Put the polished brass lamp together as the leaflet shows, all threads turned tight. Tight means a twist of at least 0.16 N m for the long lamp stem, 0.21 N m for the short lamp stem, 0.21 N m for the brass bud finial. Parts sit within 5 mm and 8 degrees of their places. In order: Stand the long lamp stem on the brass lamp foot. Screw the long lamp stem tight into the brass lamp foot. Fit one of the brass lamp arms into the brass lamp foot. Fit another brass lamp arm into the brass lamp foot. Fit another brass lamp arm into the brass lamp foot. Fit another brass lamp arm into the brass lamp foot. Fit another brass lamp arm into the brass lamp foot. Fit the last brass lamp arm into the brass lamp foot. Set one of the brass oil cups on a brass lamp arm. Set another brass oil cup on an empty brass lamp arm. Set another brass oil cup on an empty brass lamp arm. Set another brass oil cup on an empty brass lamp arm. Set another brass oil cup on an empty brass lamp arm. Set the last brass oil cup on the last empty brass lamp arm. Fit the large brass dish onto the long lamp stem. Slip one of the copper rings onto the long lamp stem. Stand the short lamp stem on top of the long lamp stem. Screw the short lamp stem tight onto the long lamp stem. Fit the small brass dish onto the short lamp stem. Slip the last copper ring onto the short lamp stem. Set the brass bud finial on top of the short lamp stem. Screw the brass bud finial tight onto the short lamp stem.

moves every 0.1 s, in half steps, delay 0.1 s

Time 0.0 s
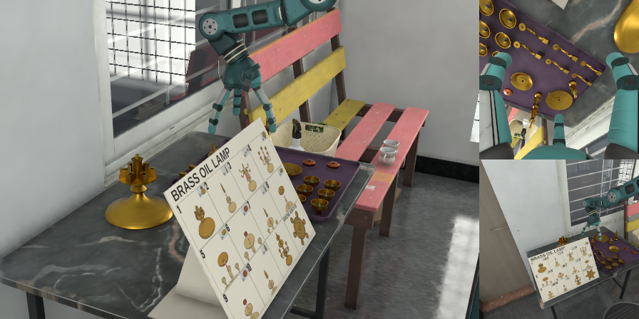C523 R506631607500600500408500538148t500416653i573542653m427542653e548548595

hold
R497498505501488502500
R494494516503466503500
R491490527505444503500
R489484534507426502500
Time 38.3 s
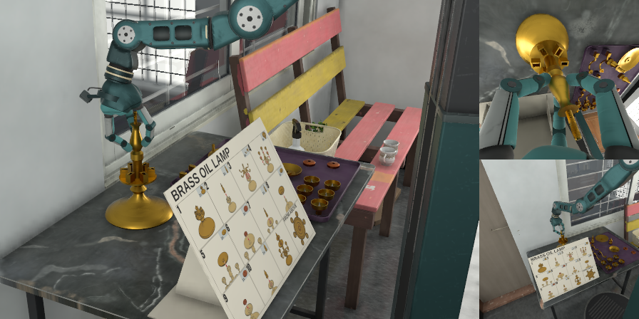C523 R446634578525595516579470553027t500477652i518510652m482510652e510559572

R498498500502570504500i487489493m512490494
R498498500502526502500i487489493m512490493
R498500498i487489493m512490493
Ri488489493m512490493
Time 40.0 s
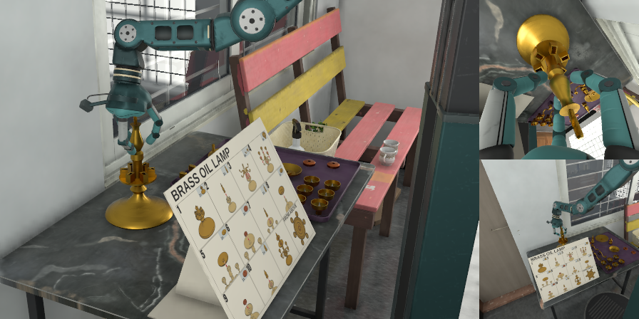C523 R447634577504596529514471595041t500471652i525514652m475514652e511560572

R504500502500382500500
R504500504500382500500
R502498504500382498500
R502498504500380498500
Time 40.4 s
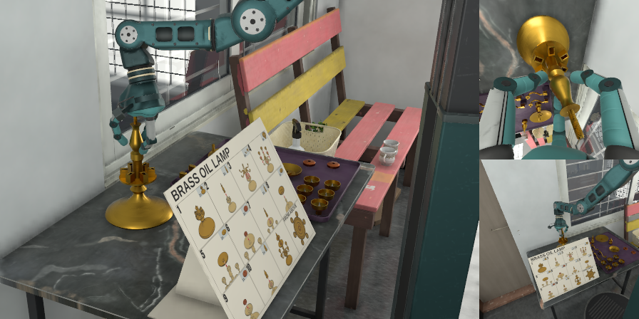C523 R447634578480596521436471571041t500471652i525514652m475514652e512561572

R502500502500380500500
R502502504500382500500
R500500504502382500500
R498498504502380500500
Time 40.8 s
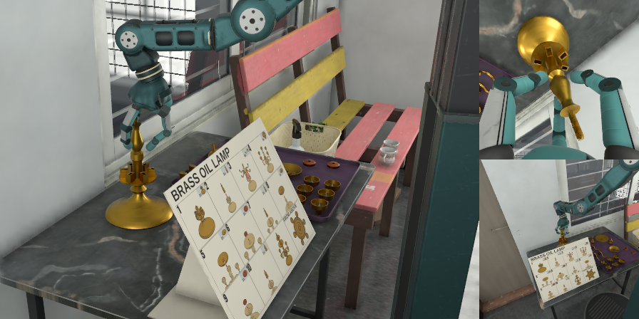C523 R447634578471596498404471495041t500471652i525514652m475514652e511561573

R498500502500380500500
R496500502500382500500
R496500502502382500500
R496500500502380500500
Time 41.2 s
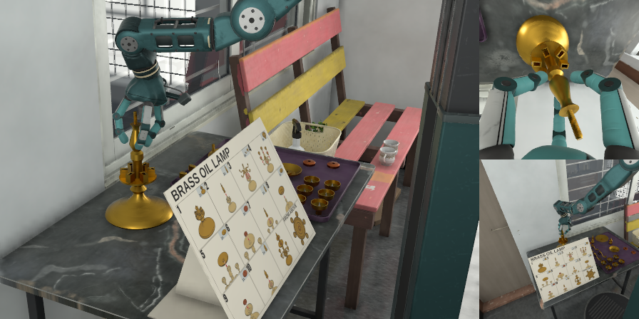C523 R447634579483596476444471423041t500471652i525514652m475514652e511560573

R496500498502380500500
R496500500500382500500
R496500498500382500500
R496500498500382502500
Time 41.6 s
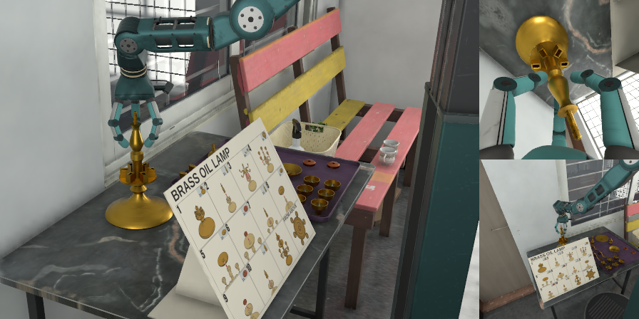C523 R446634578508596472525471408041t500471652i525514652m475514652e511560572

R496500496500382502500
R498500498500390502500
R498500500500430502500
hold
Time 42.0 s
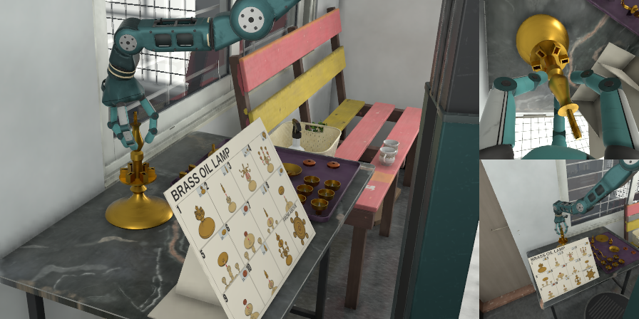C523 R446634578525596486585471455041t500471652i525514652m475514652e511560572

hold
hold
hold
hold
R502500498
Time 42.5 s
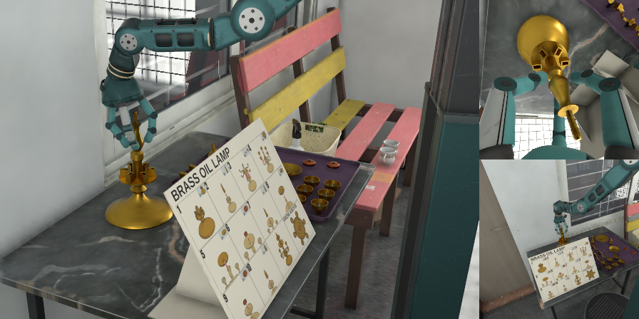C523 R446634578525596487587472459041t500471652i525514652m475514652e511560572

hold
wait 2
Rt500505500i495497500m504498500
Rt500510500i491495500m509495500
R500500500500502500500t500502500i496498499m504498499
